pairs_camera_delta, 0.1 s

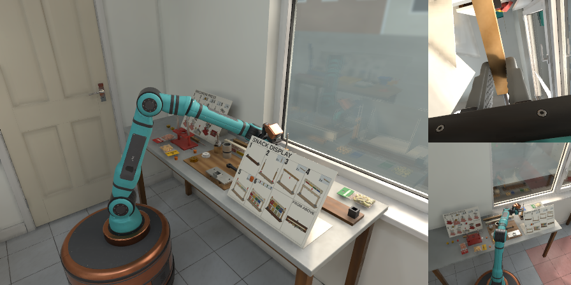R 338 55 1357, 60 48 -64, 80 -27 54, 17. Base. Camera 779, -2 -91 -42

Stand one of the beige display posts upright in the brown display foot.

position x=+0 y=+1 z=+1 rotation rx=+0.0 ry=+0.0 rz=+0.1 grip=+23 | base forward=+0 left=+0 turn_left=+0.0
